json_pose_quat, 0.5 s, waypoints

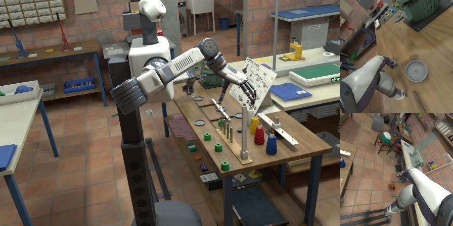R 358 -420 476, 0 -1 -100, 96 -29 0, 96, tips 15 -12 123, 21 106 124, 4 106 125, -13 107 122, -28 104 102. L 269 662 41, 1 0 -100, 19 -98 0, 84, tips 15 3 125, 24 -96 126, 6 -96 126, -10 -40 66, -21 -40 59. Base. Camera 109 -1504 976, 0 90 -44, 99 -4 -10
{"right": {"position": [0.358, -0.420, 0.476], "rotation": [0.002, 0.804, 0.595, -0.002], "gripper": 0.096, "thumb": [0.015, -0.012, 0.123], "index": [0.021, 0.106, 0.124], "middle": [0.004, 0.106, 0.125], "ring": [-0.013, 0.107, 0.122], "little": [-0.028, 0.104, 0.102]}, "left": {"position": [0.269, 0.662, 0.041], "rotation": [0.000, 0.996, 0.093, 0.003], "gripper": 0.084, "thumb": [0.015, 0.003, 0.125], "index": [0.024, -0.096, 0.126], "middle": [0.006, -0.096, 0.126], "ring": [-0.010, -0.040, 0.066], "little": [-0.021, -0.040, 0.059]}, "base": [0.000, 0.000, 0.000]}

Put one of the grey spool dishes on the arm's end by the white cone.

{"right": {"position": [0.359, -0.420, 0.475]}, "left": {"position": [0.324, 0.673, 0.049], "rotation": [0.001, 0.996, 0.093, 0.002], "thumb": [0.015, 0.004, 0.124], "index": [0.024, -0.097, 0.126], "ring": [-0.010, -0.040, 0.065]}}
